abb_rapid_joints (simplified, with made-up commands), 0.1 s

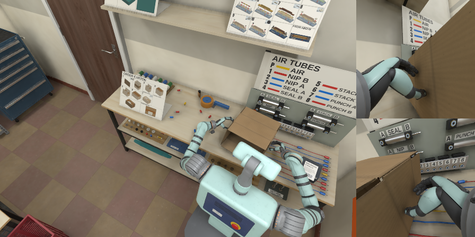R joints 44 35 -29 108 63 -66 99, 551 -31 120, 1 82 -57, 99 -9 -11, 44, tips 10 11 104, 17 68 105, 3 67 105. L joints 20 26 16 95 114 -59 -8, 559 260 120, 35 -84 -42, -78 -1 -63, 44, tips 8 -11 104, 17 -67 105, 4 -67 105. Torso joints 217. Base. Camera -382 -13 1323, 50 40 -77, 59 -81 -4
T_ROB_R: MoveAbsJ [44.2,34.8,-29.3,107.8,62.7,-66.2,98.7], v10, fine, tool0;
T_ROB_R: g_MoveTo 43.8;
T_ROB_R: Set_thumb [9.5,11.2,104.3];
T_ROB_R: Set_index [16.7,68.1,105.1];
T_ROB_R: Set_middle [3.4,67.0,104.8];
T_ROB_L: MoveAbsJ [20.2,25.5,15.5,94.6,113.6,-59.2,-7.9], v10, fine, tool0;
T_ROB_L: g_MoveTo 43.9;
T_ROB_L: Set_thumb [8.3,-10.6,103.9];
T_ROB_L: Set_index [16.8,-67.0,104.9];
T_ROB_L: Set_middle [3.7,-67.2,104.9];
Set_torso [217.0];
Set_base [0.0,0.0,0.0];

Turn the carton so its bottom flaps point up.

T_ROB_R: MoveAbsJ [48.8,36.8,-28.0,104.8,77.2,-71.2,104.7], v200, fine, tool0;
T_ROB_R: Set_thumb [14.7,10.3,104.4];
T_ROB_R: Set_index [17.8,67.2,106.0];
T_ROB_R: Set_middle [3.4,67.1,104.8];
T_ROB_L: MoveAbsJ [22.1,33.5,10.6,97.0,111.3,-58.1,11.7], v400, fine, tool0;
T_ROB_L: g_MoveTo 43.7;
T_ROB_L: Set_thumb [17.3,-11.6,104.9];
T_ROB_L: Set_index [18.8,-68.0,105.9];
T_ROB_L: Set_middle [3.7,-67.6,104.6];
Set_base [0.1,-0.1,0.0];
